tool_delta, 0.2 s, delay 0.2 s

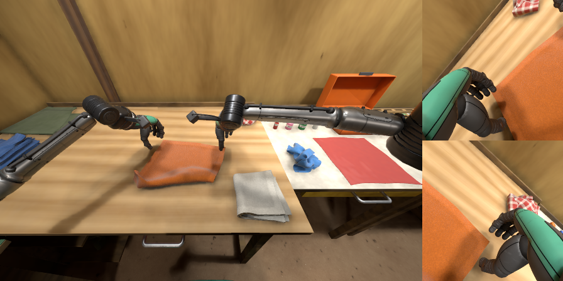R 36 365 406, 0 100 1, -2 -1 100, 50, tips 15 15 124, 21 79 125, 4 79 125, -12 80 122, -28 82 109. L -217 362 409, 1 100 4, -33 5 -94, 50, tips 15 -14 124, 21 -79 125, 4 -79 125, -13 -80 122, -27 -82 109. Base. Head 0 32. Camera 1261, 0 66 75, 100 0 0

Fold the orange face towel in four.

R502504523501499515501t500500500i500500501 L497471529496500487501t500500500i500500500m500500500r500500500l500500500 B500500500 E500500
